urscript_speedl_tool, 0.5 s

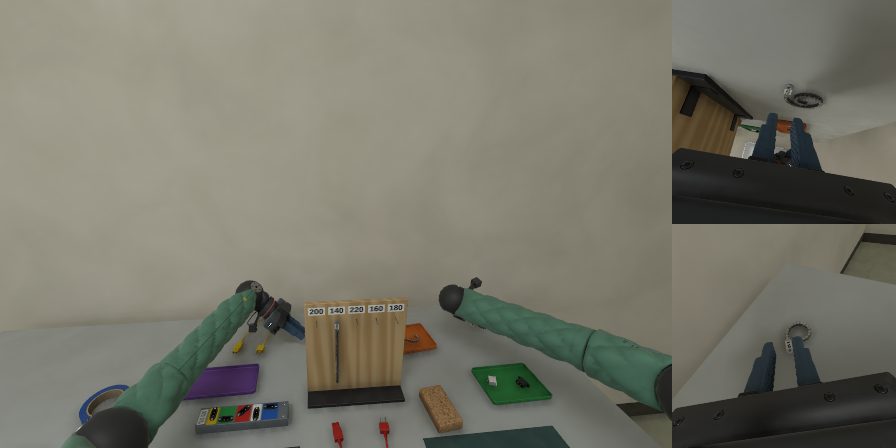R 468 643 907, 57 60 57, 71 0 -71, 22. L -113 665 820, 77 64 -8, 10 0 99, 17. Base. Camera 726, 0 33 94, 100 0 0

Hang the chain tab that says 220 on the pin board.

speedl(in_tool([0.000, 0.000, -0.001, 0.00, 0.00, 0.00]), a=5) # right
rq_move(204) # right
speedl(in_tool([0.021, -0.001, 0.025, 0.00, 0.00, 0.00]), a=5) # left
rq_move(214) # left
set_base([0.000, 0.000, 0.000])
